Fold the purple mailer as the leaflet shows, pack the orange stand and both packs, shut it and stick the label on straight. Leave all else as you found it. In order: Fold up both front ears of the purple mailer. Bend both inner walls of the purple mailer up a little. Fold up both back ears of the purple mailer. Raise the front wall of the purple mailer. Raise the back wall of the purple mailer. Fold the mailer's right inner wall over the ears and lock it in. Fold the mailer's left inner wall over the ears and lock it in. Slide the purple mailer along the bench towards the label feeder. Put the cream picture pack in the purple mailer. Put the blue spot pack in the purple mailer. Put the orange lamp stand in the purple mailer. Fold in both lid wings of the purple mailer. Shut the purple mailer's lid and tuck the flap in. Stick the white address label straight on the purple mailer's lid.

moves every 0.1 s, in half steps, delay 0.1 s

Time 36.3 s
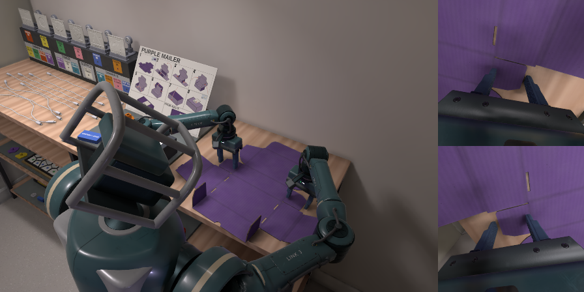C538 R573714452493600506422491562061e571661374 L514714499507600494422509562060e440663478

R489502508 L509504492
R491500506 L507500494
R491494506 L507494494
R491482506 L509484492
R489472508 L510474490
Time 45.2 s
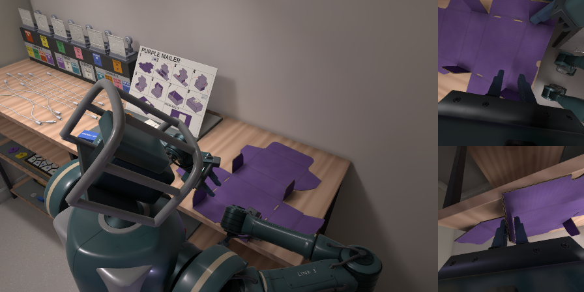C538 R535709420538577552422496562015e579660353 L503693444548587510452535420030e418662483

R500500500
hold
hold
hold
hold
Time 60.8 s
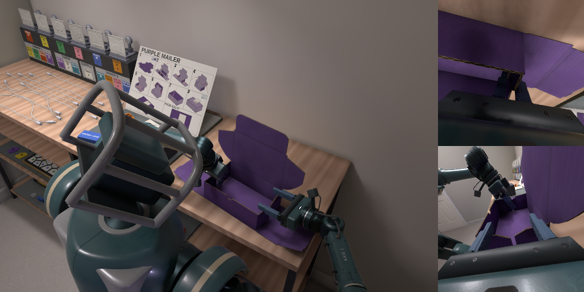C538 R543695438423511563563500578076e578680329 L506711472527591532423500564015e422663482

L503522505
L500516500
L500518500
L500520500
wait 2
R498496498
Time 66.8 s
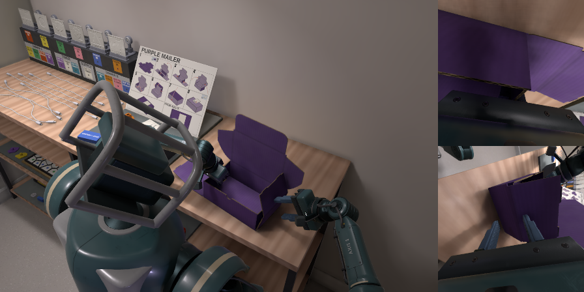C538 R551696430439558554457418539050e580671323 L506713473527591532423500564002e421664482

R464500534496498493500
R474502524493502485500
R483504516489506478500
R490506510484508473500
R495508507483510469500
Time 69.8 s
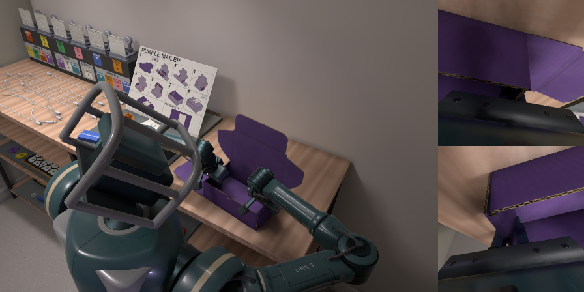C538 R547708438525590536424496564017e578656358 L506713473527591532423500564002e422664482

hold
hold
hold
R511506492
R511498492
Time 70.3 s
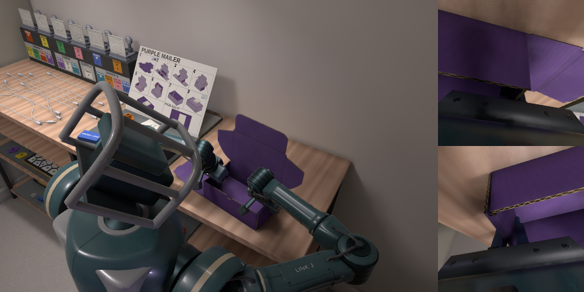C538 R548708438525590535423496564015e578656358 L506713473527591532423500564002e422664482

R509496494
R504498499495500497500
hold
R502500500498500500497
hold
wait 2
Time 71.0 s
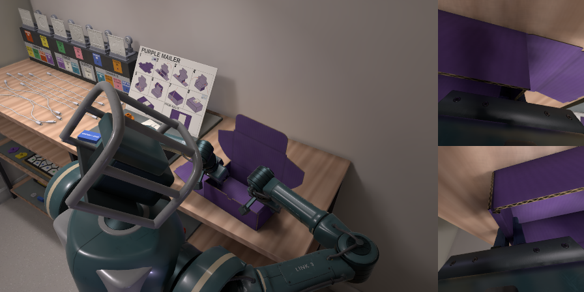C538 R548707437527590533423500564009e578655358 L506713472527591532424500564002e422664482

hold
R504504499495500497508e497490507
R505510497493500493500
R505520497
R505528497498500498500
R505534497
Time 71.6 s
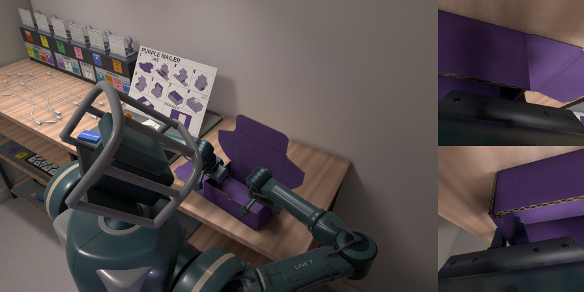C538 R549710437530590531423504564018e578655359 L506713472527591532423500564002e422664482

R505536497
R506532499 L500514500
R506536499 L500510500
R506540499 L500504500
R506544499 L500500500
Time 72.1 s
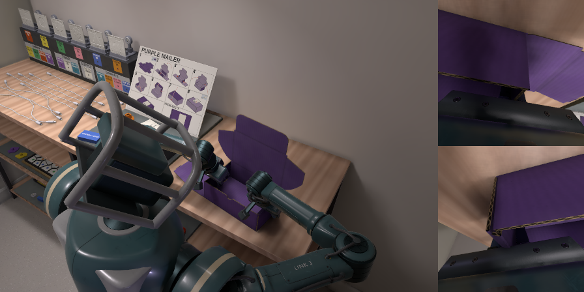C538 R549713436529591530423503564017e578656359 L506713472527591532423500564002e422664482

R503542504 L500498500
R501542506
R501540506
hold
hold
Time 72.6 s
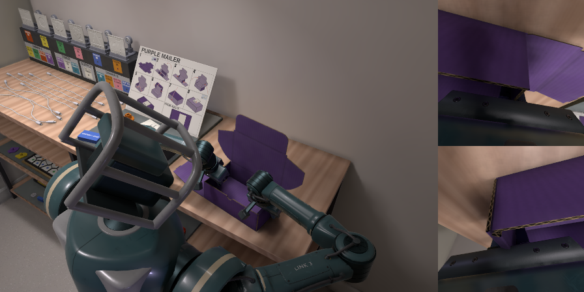C538 R548713436527591530423502564017e578657359 L506713472527591533423500564002e422664482

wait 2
R502534508501502494509
R498506511504502497500
R493476514508502498500
R495474513
R497484505
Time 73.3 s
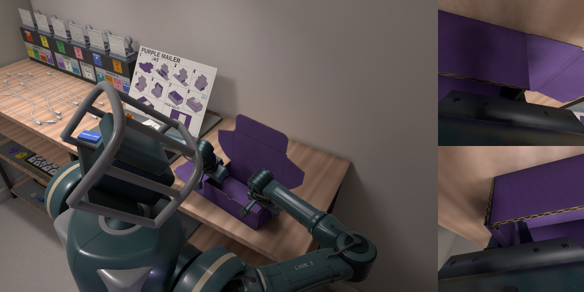C538 R547710438526591532423500564026e577655360 L506712473527591532424500564002e422664482

R500496500502502498500
hold
hold
hold
hold
hold
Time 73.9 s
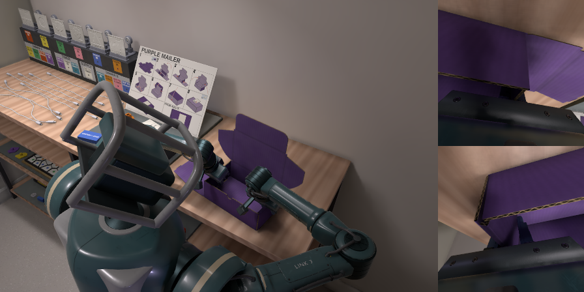C538 R547709438527591532423500564026e577655360 L506712472527591532424500564002e422664482

L498504502
R502500498
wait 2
R500500500
hold
R500508500
R500514500500500500482
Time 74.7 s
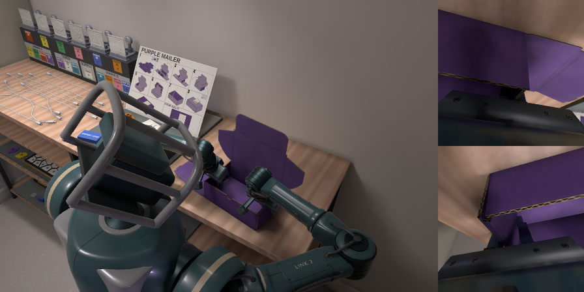C538 R547709438527591532423500564026e577655360 L506713473527591532424500564002e422664482

R502510498
R505502497
R505498495
R502496498
hold
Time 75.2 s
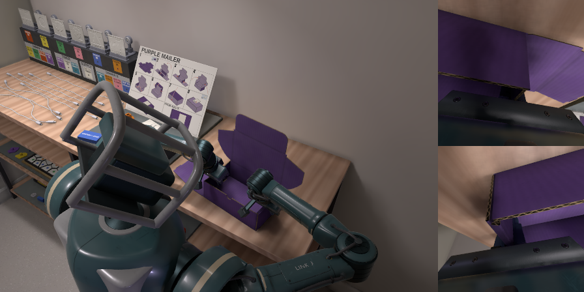C538 R548710437527591532424500565009e578656359 L506713473527591532424500564002e422664482

hold
hold
R505500495497500496508
R510500490495500495500
R511504492495500495500
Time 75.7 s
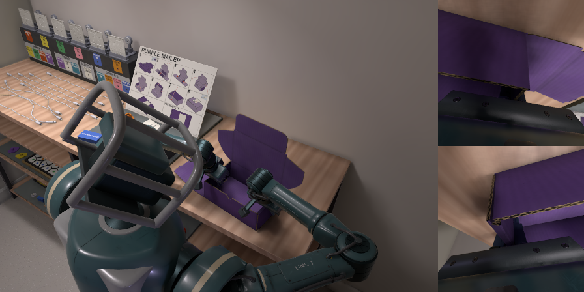C538 R549710436529591531424503564017e578655359 L506713473527591532424500564002e422664482

R505508495
R504516497
R504522497
R505520497
hold
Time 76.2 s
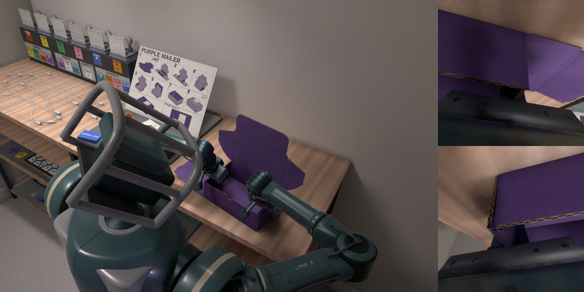C538 R549712436530590530423504564018e578656359 L506713472527591532423500564002e422664482

R505512497
hold
R505512497
R505520497
R505528497
R505534497
R505540497
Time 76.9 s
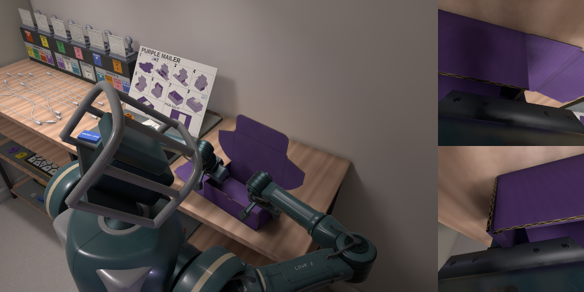C538 R549713436529591530423503564017e578657359 L506713472527591533423500564002e422664482

R502540502
R499540504
R499538506
hold
hold
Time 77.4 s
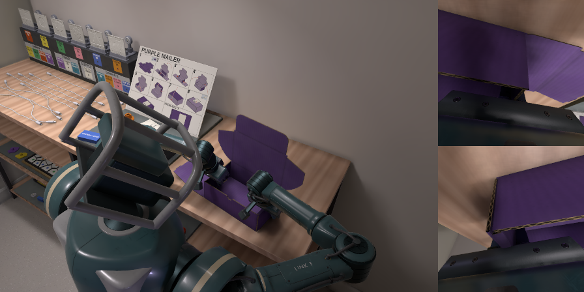C538 R549713436528592529423503564017e578657360 L506713472527591533423500564002e422664482

R496504509505502497509
R490474512506502501500
R492470512508502498500
hold
hold
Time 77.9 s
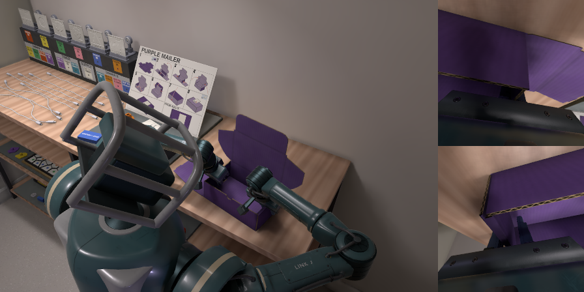C538 R547709438526591532423500564026e577656360 L506713473527591532423500564002e422664482

hold
hold
hold
R504502497500500500474
R509504494 L500500500500500500522
hold
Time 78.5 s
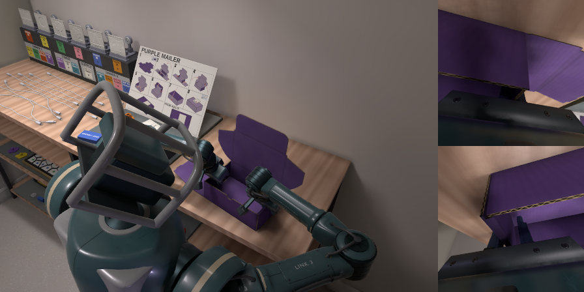C538 R547709438527591533424500564025e578655359 L506713473527591532423500564002e422664482

hold
hold
hold
hold
L500494498
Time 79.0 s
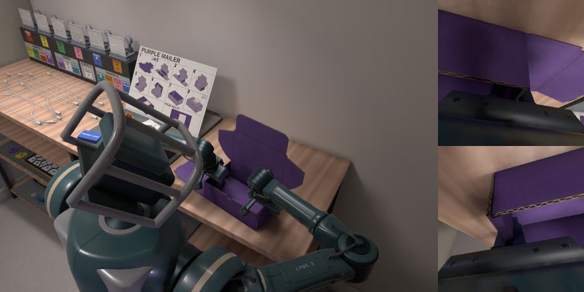C538 R548709437527591533424500564009e578656358 L506713473527591532423500564024e422664482

L492458489496500503500
L484420481493500506500
L482398479491500506500
R505500497 L485404478489500506500
R532500479500498500500 L501438484485494497500
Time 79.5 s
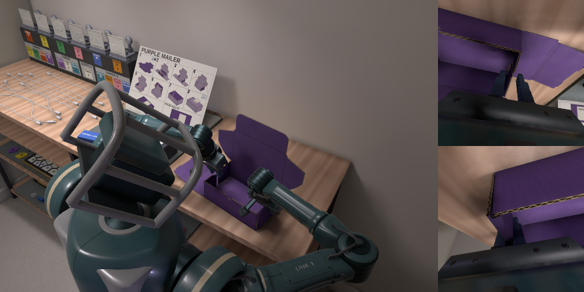C538 R549709437527591533424500564009e578656358 L503693468523594527423501564024e422655483

R561500459 L514474491479488488476
R578500450500498500500 L516500499474484481500
R578500450 L506514509473484479500
R578500450500498500500 L488528521473488477500
R572500455 L473536530473492477500
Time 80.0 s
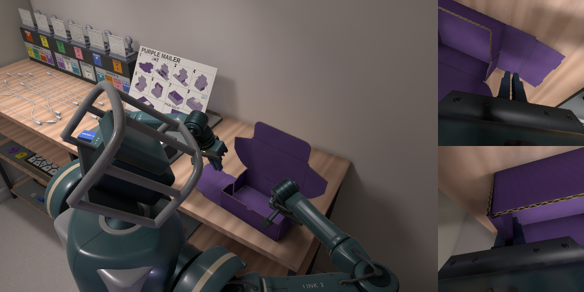C538 R567709425526591533422500563009e582656337 L504693469536593509419527552000e414660483

R547500470500498500500 L464542536471492477500
L461542541471492475500
L459544541471492475500
L461542539473492479500
L477526525485496487500
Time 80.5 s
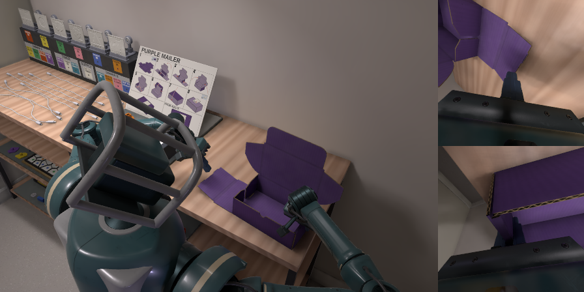C538 R573709421526591534421500562009e582657331 L494704479555583489424555535000e390669478

L492508510495498495500
hold
hold
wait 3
L502498498
hold
